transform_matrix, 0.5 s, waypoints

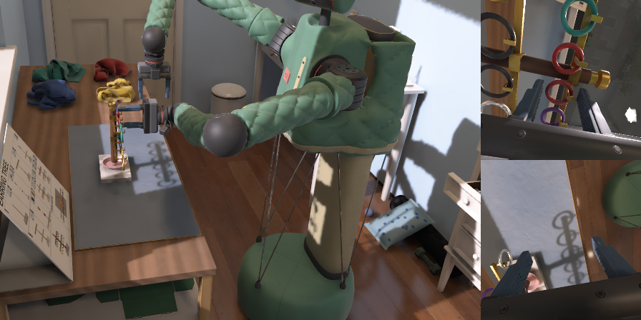R 637 -135 209, 0 0 -100, -100 3 0, 84. L 773 20 200, 100 -3 0, 0 0 100, 48. Base. Camera 933 1677 973, -30 -82 -49, -95 30 8
right matrix: -0.027 -1.000 -0.002 0.637 -1.000 0.027 0.000 -0.135 0.000 0.002 -1.000 0.209; gripper: 0.084
left matrix: 0.028 -0.002 1.000 0.773 1.000 -0.005 -0.028 0.020 0.005 1.000 0.002 0.200; gripper: 0.048
base: 0.000 0.000 0.000

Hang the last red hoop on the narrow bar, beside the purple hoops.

left matrix: 0.028 -0.002 1.000 0.702 1.000 -0.005 -0.028 0.028 0.005 1.000 0.002 0.200; gripper: 0.087
